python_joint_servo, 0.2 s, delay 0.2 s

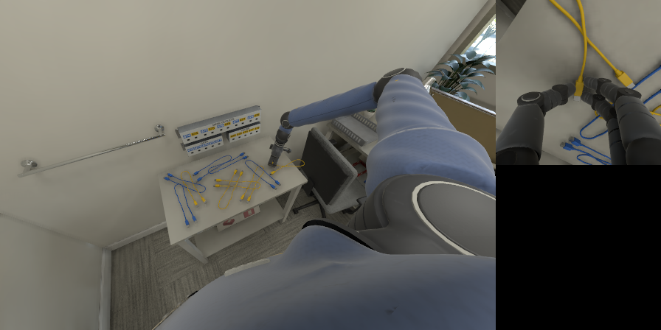R joints 83 60 -122 90 -45 -2 -17, 707 -528 24, 9 9 -99, -72 69 0, 10, tips 0 -16 176, 15 18 177, -15 15 178. Torso joints 880. Base. Head -27 51. Camera 124 -43 910, 56 -28 -78, -45 -89 0
arm.servo_j([1.450, 1.051, -2.134, 1.574, -0.777, -0.032, -0.292])
arm.gripper.move(0.010)
arm.move_thumb(0.000, -0.016, 0.176)
arm.move_index(0.015, 0.018, 0.177)
arm.move_middle(-0.015, 0.015, 0.178)
torso.move(0.880)
base.move(0.000, 0.000, 0.000)
head.move(-0.470, 0.889)

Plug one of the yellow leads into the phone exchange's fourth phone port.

arm.servo_j([1.515, 1.076, -2.133, 1.625, -0.826, -0.040, -0.267])
arm.gripper.move(0.000)
arm.move_thumb(0.000, -0.005, 0.172)
arm.move_index(0.015, 0.010, 0.174)
arm.move_middle(-0.015, 0.005, 0.174)
